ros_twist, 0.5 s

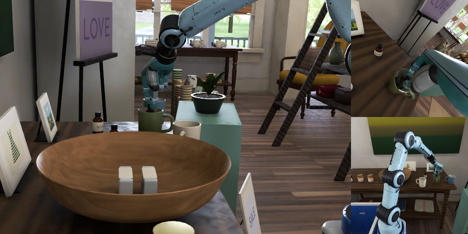R 702 552 112, 0 0 -100, 97 26 0, 6, tips 18 38 148, 19 70 150, 8 53 77, -12 50 68, -26 49 62. Camera -701 664 404, 96 -13 -23, -13 -99 4

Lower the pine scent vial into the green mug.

twist: {linear: {x: 0.001, y: 0.001, z: -0.041}, angular: {x: 0.00, y: 0.00, z: 0.00}}
gripper: {position: 0.000}
thumb: {thumb_x: 0.000, thumb_y: 0.000, thumb_z: 0.000}
index: {index_x: 0.000, index_y: 0.000, index_z: 0.000}
middle: {middle_x: 0.000, middle_y: 0.000, middle_z: 0.000}
ring: {ring_x: 0.000, ring_y: 0.000, ring_z: 0.000}
little: {little_x: 0.000, little_y: 0.000, little_z: 0.000}
